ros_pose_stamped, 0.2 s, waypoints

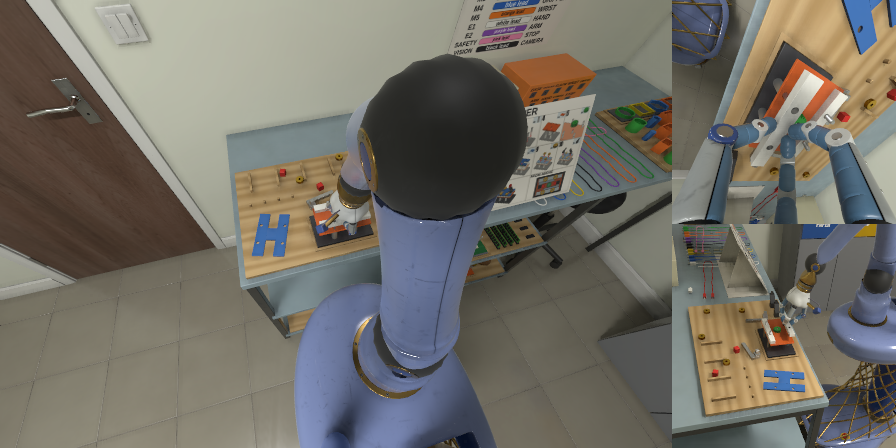R 403 -1 117, 31 -1 -95, 95 0 31, 13, tips 0 -18 146, 7 10 143, -8 10 143. Base. Head -15 57. Camera 7 132 728, 52 -14 -84, -27 -96 0
pose: {position: {x: 0.4027, y: -0.0014, z: 0.1166}, orientation: {x: 0.700, y: 0.697, z: 0.108, w: 0.112}}
gripper: {position: 0.0132}
thumb: {thumb_x: 0.0000, thumb_y: -0.0182, thumb_z: 0.1458}
index: {index_x: 0.0074, index_y: 0.0102, index_z: 0.1431}
middle: {middle_x: -0.0078, middle_y: 0.0103, middle_z: 0.1430}
base: {forward: 0.0000, left: 0.0000, turn_left: 0.000}
head: {pan: -0.269, tilt: 0.999}

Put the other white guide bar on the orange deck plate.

pose: {position: {x: 0.4027, y: -0.0013, z: 0.1154}, orientation: {x: 0.700, y: 0.697, z: 0.107, w: 0.112}}
gripper: {position: 0.0000}
thumb: {thumb_x: 0.0000, thumb_y: -0.0081, thumb_z: 0.1414}
index: {index_x: 0.0046, index_y: 0.0025, index_z: 0.1402}
middle: {middle_x: -0.0050, middle_y: 0.0031, middle_z: 0.1400}
base: {forward: -0.0001, left: 0.0000, turn_left: 0.000}
